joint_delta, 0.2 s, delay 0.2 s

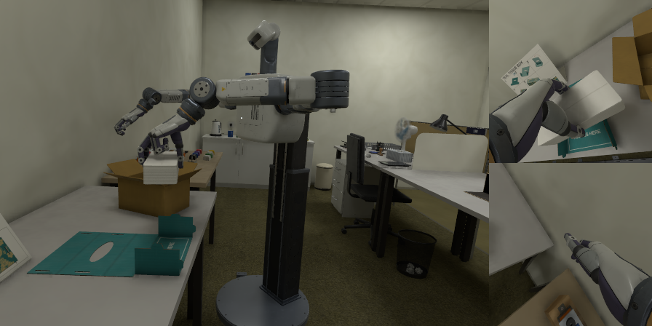R joints 74 95 -77 112 71 -54 32, 480 -490 222, 0 0 -100, 99 -14 0, 0, tips 64 96 80, 23 80 105, 5 85 111, -13 78 106, -31 68 91. L joints 95 59 -98 105 75 -50 28, 592 232 228, 2 -2 -100, -91 42 -3, 78, tips 15 -1 126, 24 -94 126, 6 -94 126, -10 -42 56, -22 -42 51. Torso joints 728. Base. Camera 901 1038 394, -58 -80 -18, -81 58 5

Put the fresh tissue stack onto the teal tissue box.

R502500502500502496499500i499500500m500500501r500500500l500500500 L438534509386674573174485t500491501i500505501m500505500r500500500l500500500 T498 B500500500
